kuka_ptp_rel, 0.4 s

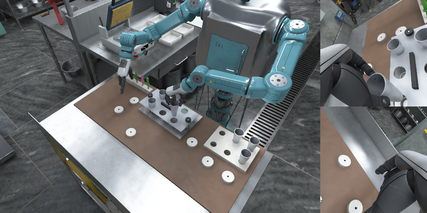R joints 37 45 -19 100 52 -78 3, 526 -321 1049, 0 0 -100, 94 33 0, 71, tips 15 -12 123, 15 105 124, 6 43 74. L joints 80 17 -88 92 65 -54 21, 467 -59 1033, -1 0 -100, -52 85 1, 24, tips 15 -18 124, 15 -71 125, 6 -44 63. Torso joints 412. Base. Camera 1056 378 1798, -51 -45 -73, -65 76 -2

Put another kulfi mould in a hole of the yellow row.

R: PTP_REL {A1 0.12, A2 -0.03, A3 -0.05, A4 0.10, A5 -0.06, A6 -0.15, A7 0.12}
R: GRIP(71.5)
L: PTP_REL {A1 -0.50, A2 -11.05, A3 -1.43, A4 -11.87, A5 -0.07, A6 2.37, A7 -0.83}
L: GRIP(9.2)
